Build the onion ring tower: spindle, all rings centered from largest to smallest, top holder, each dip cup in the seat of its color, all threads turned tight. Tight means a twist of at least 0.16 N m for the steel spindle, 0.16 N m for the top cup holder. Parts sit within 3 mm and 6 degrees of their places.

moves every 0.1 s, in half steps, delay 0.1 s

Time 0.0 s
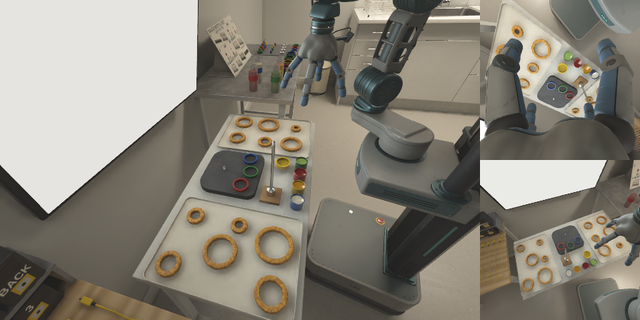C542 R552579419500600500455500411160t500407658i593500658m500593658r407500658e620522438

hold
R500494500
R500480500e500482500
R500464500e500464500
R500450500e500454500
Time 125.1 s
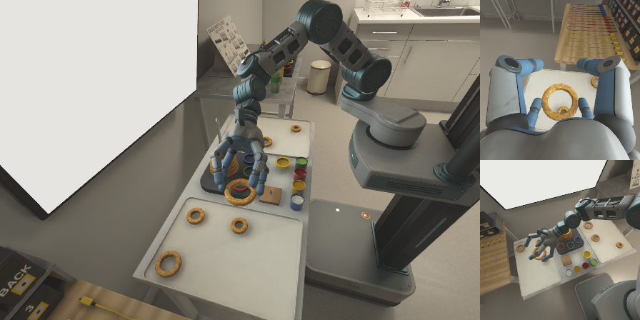C542 R492598341484547413437562545103t500447657i553500658m500569657r431500657e552533426

R470438585500530500500
R468436584500530500500
R470436585500530500500
R470440585500530500500
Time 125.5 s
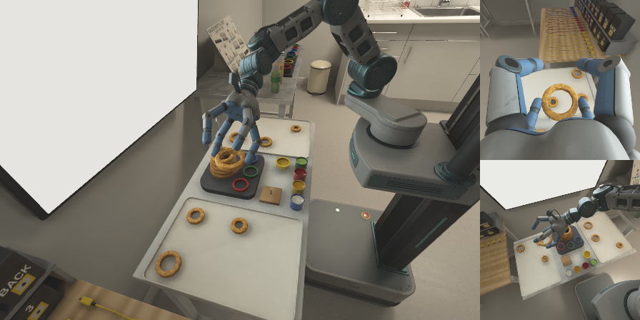C542 R485584360465546419448563558103t500447657i553500658m500569657r431500657e563524435

R470446589500530500500
R468456595500532500500
R469470599502534501500
R471486598502532501500
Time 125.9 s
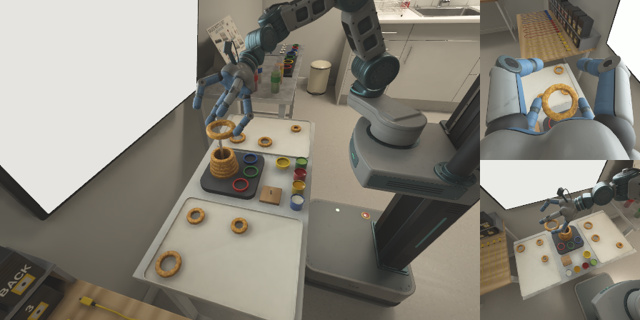C542 R478573379448546428463563568103t500447657i553500658m500569657r431500657e574518440

R474502591500530500500
R479514577500526500500
R485516554500518500500e511504510
R492512533500512500500e508508507
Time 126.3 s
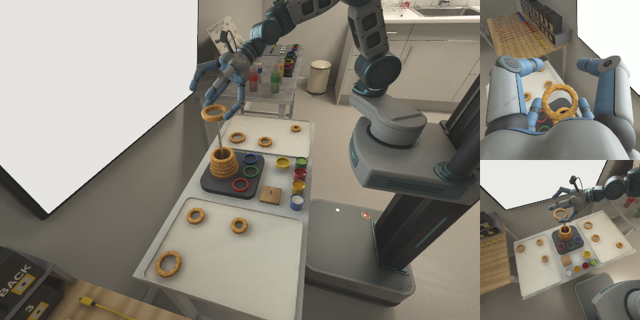C542 R472573398434547441478563575103t500447657i553500658m500569657r431500657e579517444

R497506514
hold
hold
hold
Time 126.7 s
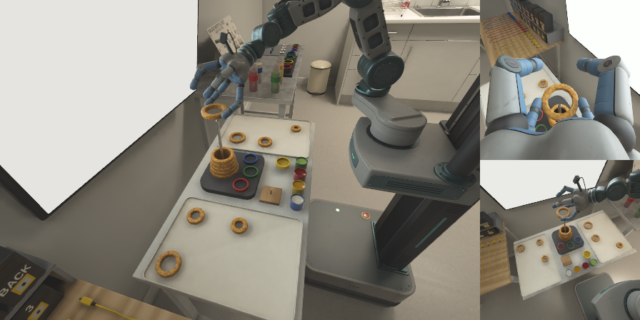C542 R471574403431547445482563576103t500447657i553500658m500569657r431500657e580518445

hold
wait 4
R502516501
R504536501
R504560501
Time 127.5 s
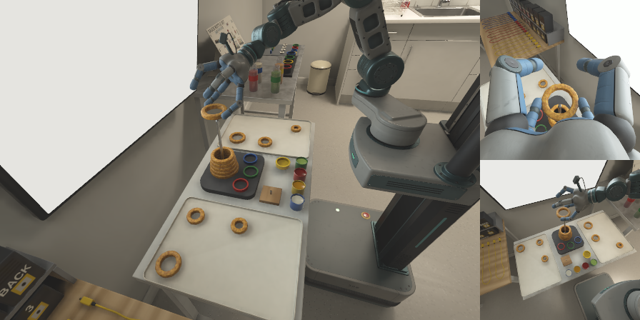C542 R471575403431547445482563576103t500447657i553500658m500569657r431500657e580518445

R504578501
R504592501
R502600501
R500602500
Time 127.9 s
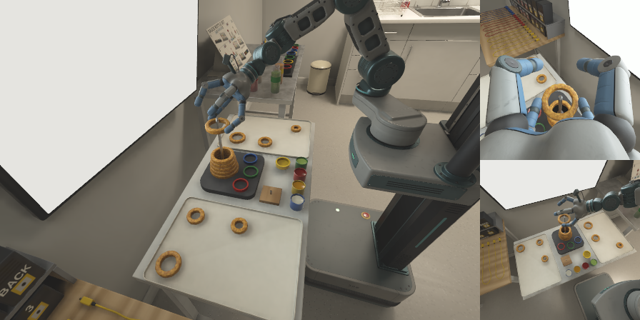C542 R472591403431547445482563576103t500447657i553500658m500569657r431500657e574522446

R500598500
R500580500e464544504
R502562501e475538504
R502542501e482524502
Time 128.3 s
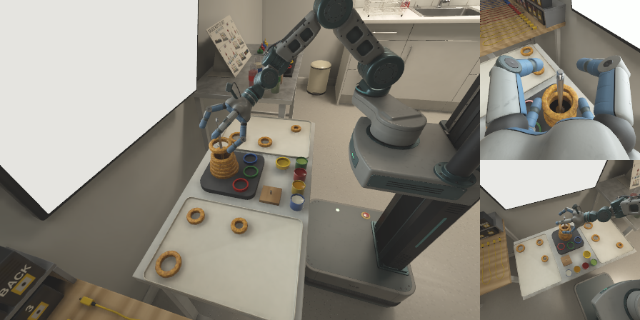C542 R472611403431547445482563576103t500447657i553500658m500569657r431500657e565531447

R500528500e489514500
R500514500
hold
hold
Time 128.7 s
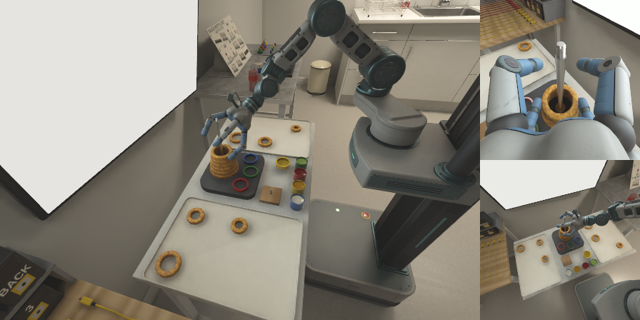C542 R472617403431546445482563576103t500447657i553500658m500569657r431500657e562535447

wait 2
Rt500497500i503500500m500496500r504500500
Rt500489500i511500500m500500501r501500500
Rt500482500i518500500m500503500r497500500
Rt500484500i517500500m500504500r496500500
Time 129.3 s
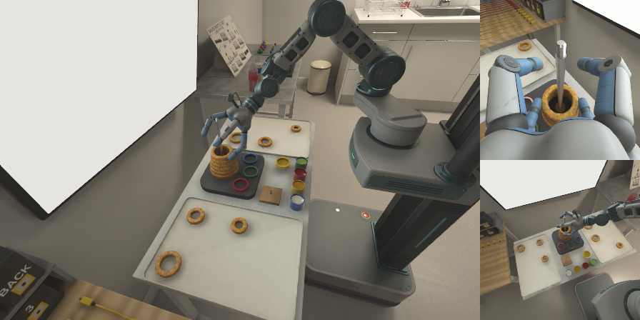C542 R472617403431547445482563576108t500443657i557500658m500569658r430500657e562535447

Rm500504500
hold
Rm500501500
hold
hold
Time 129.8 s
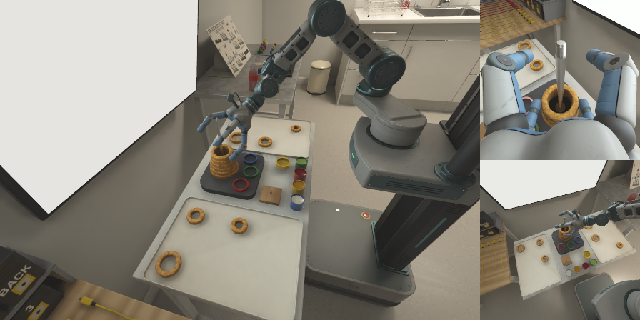C542 R472617403431547445482563576128t500427657i573500658m500574658r427500657e562535447

R500484500t500494500i506500500m500505500r494500500
R503472503m500506500
R516478514500504500500t500495500i505500500r495500500
R529496527500508500500t500499500i502500500m500502500r498500500
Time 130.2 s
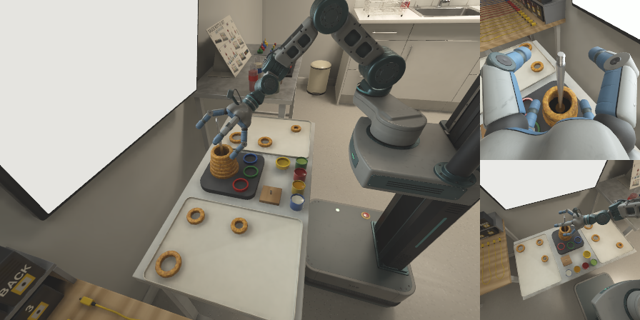C542 R473614403431547445482563576137t500422658i578500658m500578658r422500657e563533447

R544512548500512500500
R556524564500514500500r501500500
R556530580500516500500t500503501i496500501m500496501r505500501
R549536590500518500500t500502500i498500500m500498500r502500500e535512540
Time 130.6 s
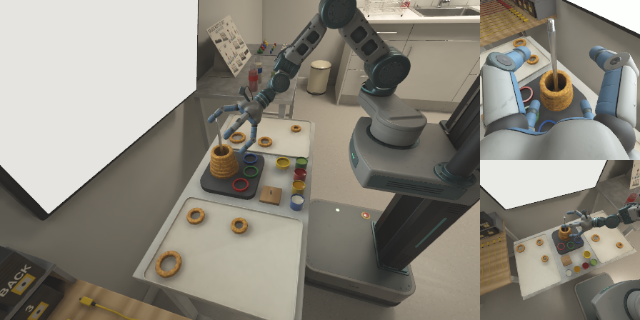C542 R482617415426547452489563577138t500421658i579500658m500579658r422500657e570531450

R533542599501520498500t500502500i497500500m500497500r504500500e527526544
R518542604500520500500i499500499m500499499r500500499
R507540606500518500500t500502500i497500500m500497500r504500500
R503536605500518500500i499500500m500499500r500500499
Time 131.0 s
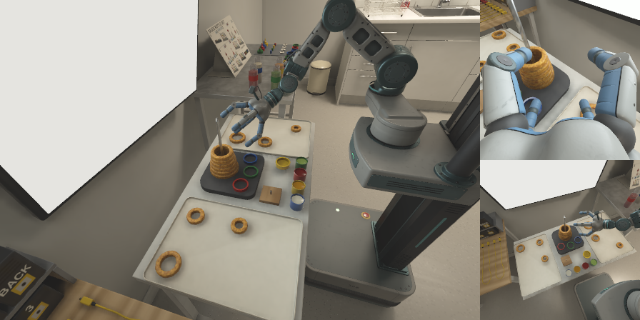C542 R488625436420547463500562578133t500424658i576500658m500575658r425500657e576535459

R503530599500518500500t500502500i496500500m500497500r505500500
R504526589500516500500t500500499i500500499m500500499r499500500
R504518567500512500500
R503512546500508500500t500499500i502500500
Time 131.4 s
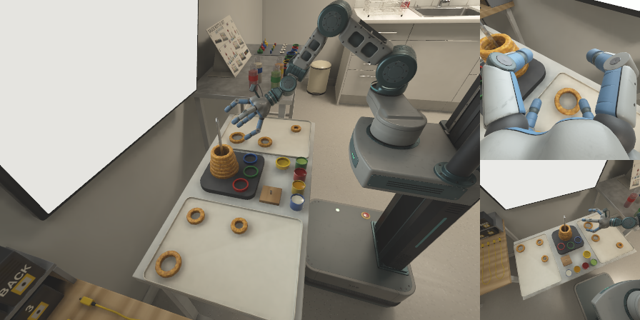C542 R489631456416547472509563577129t500426657i573500657m500574657r427500657e577541469

R501506522m500501500
hold
hold
hold
R491506497
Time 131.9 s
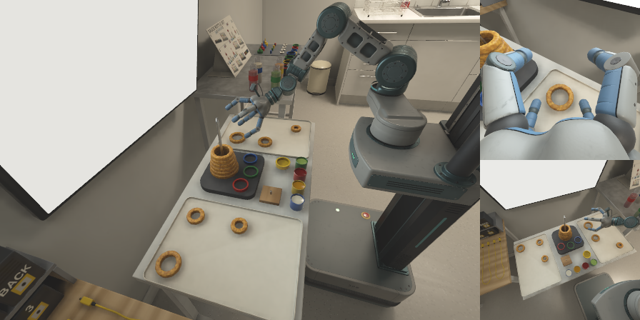C542 R489633460415547474511563577131t500425657i575500658m500575657r426500657e578543472

R479516494
R473528492501502498500
R475536493e474532495
R482532496
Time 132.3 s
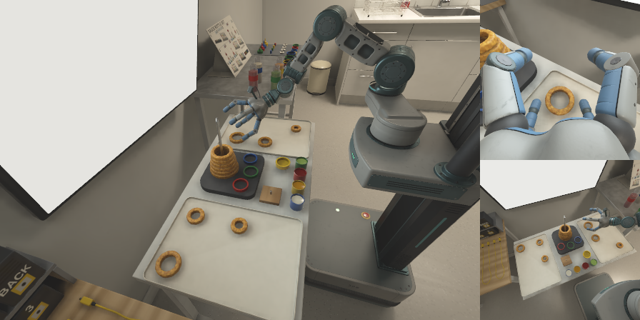C542 R486636459415547475512563577131t500425658i575500658m500575657r426500657e574546472

R494526498t500506500i494500500m500493500r506500500
R500516500t500512500i488500500m500487500r512500500
R500510500t500512500i488500500m500487500r512500500
R500506500t500512500i489500500m500487500r512500500
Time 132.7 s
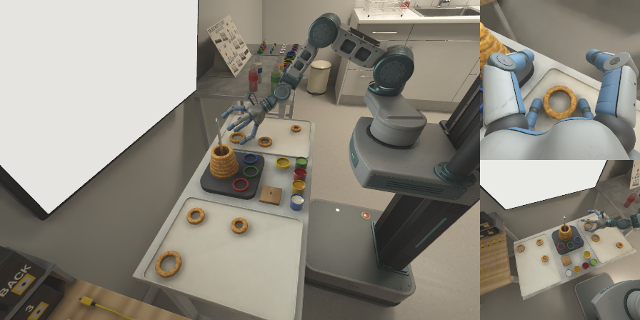C542 R483641458416547475512562577119t500431658i570500658m500569657r431500657e571551472

R500506500t500512500i488500500m500500501r499500500
Rt500511500i488500500m500501500r499500500
Rt500499500i499500500m500496500r504500500
Rt500497500i502500500m500493500r506500500
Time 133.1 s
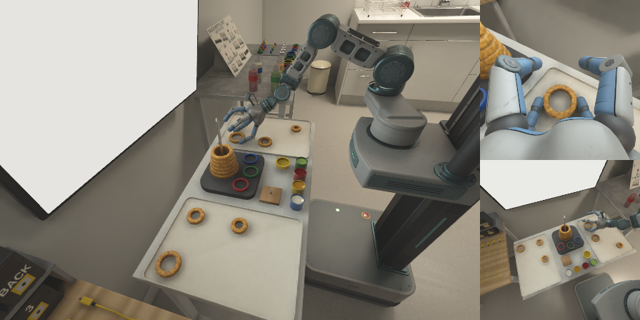C542 R483642459415547475512562577100t500446658i555500658m500565658r435500657e571551472

Rm500494500r506500500
hold
hold
R500482500
R499460497500498500500
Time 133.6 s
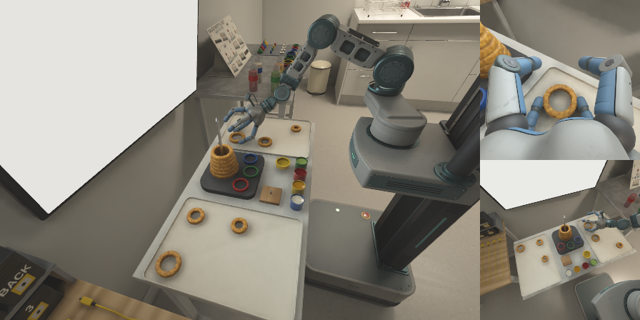C542 R483642459415547475512562577101t500444658i557500658m500564657r436500657e571552472

R496434488500496500500
R495418477500494500500
R491406461500492500500
R488404449500488500500
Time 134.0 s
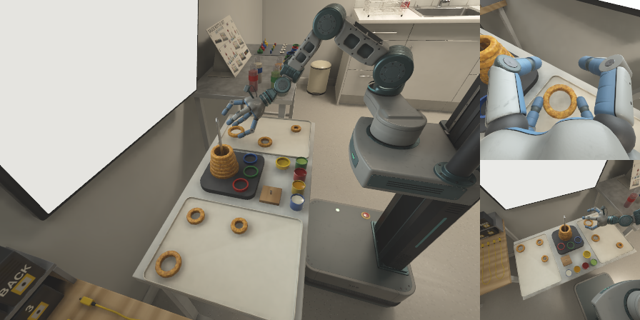C542 R483630456416547473510562578101t500444658i557500658m500564657r436500657e574542469

R487404442500486500500e529444461
R487406442500486500500
R487404442500486500500
R486406440500486500500
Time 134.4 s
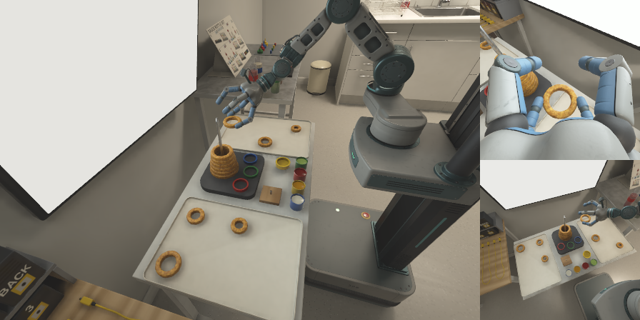C542 R480610445419547466504562578101t500444658i557500658m500564657r436500657e580529461

R486408440500486500500
R486408438500486500500
R486408438500486500500
R485412435499486502500
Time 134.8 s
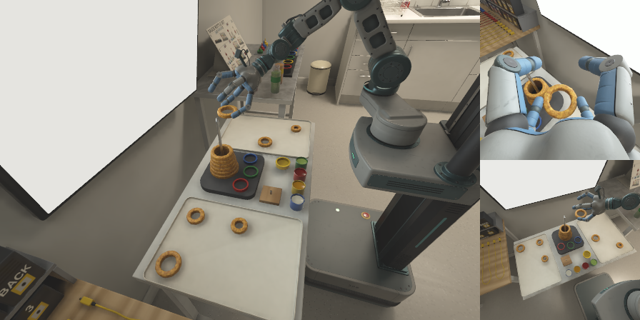C542 R478591432423548458496562578101t500444658i557500658m500564657r436500657e584520454

R483420428499486502500
R482436419500486500500
R479466416500486500500
R480494420500486500500e471510481
